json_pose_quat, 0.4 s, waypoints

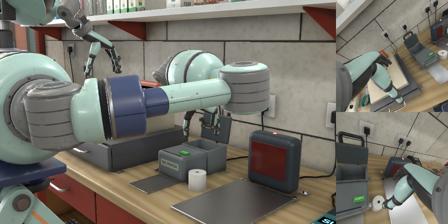R 558 -83 178, 13 15 -98, 82 -57 2, 51, tips 15 2 125, 15 92 126, 6 44 75, -10 40 66. L 428 242 346, 0 0 -100, -100 0 0, 96, tips 15 12 123, 21 -106 124, 4 -106 125, -13 -107 122. Camera -199 -802 448, 64 74 -20, 75 -66 0
{"right": {"position": [0.558, -0.083, 0.178], "rotation": [0.039, -0.882, -0.460, -0.092], "gripper": 0.051, "thumb": [0.015, 0.002, 0.125], "index": [0.015, 0.092, 0.126], "middle": [0.006, 0.044, 0.075], "ring": [-0.010, 0.040, 0.066]}, "left": {"position": [0.428, 0.242, 0.346], "rotation": [0.001, -0.707, 0.707, 0.001], "gripper": 0.096, "thumb": [0.015, 0.012, 0.123], "index": [0.021, -0.106, 0.124], "middle": [0.004, -0.106, 0.125], "ring": [-0.013, -0.107, 0.122]}}

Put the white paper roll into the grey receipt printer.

{"right": {"position": [0.554, -0.069, 0.087], "rotation": [0.052, -0.918, -0.374, -0.120], "ring": [-0.010, 0.040, 0.065]}, "left": {"rotation": [0.001, -0.707, 0.707, 0.000]}}
